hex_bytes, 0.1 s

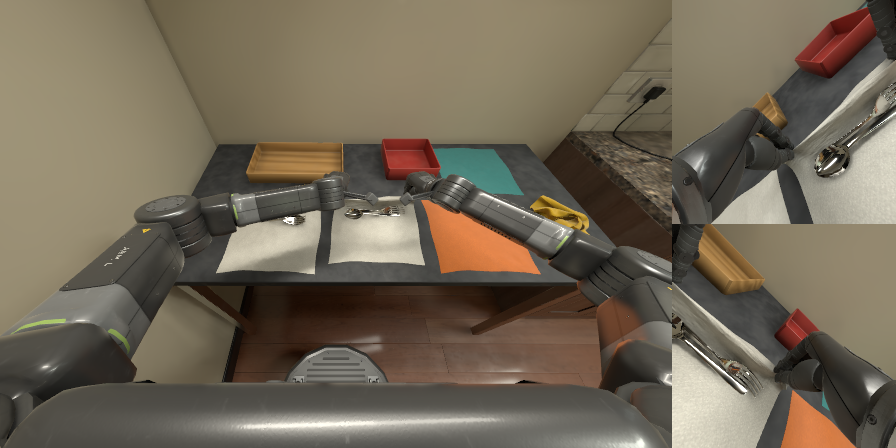R 237 532 512, -1 97 26, -17 -26 95, 0, tips 15 42 126, 22 51 126, 2 48 125, -13 47 121, -28 49 109. L 16 532 514, 0 97 26, -17 26 -95, 0, tips 16 -40 125, 21 -51 126, 8 -49 126, -12 -47 122, -28 -49 109. Base. Head 0 53. Camera 593, 0 80 60, 100 0 0

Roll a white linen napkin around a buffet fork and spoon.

80A7FD7E67CD7DE7F7FEA8008008008008008008008008008008008008008008007FA8087E08327F3803FFF800800800800800800800800800800800800800800800800800800800800
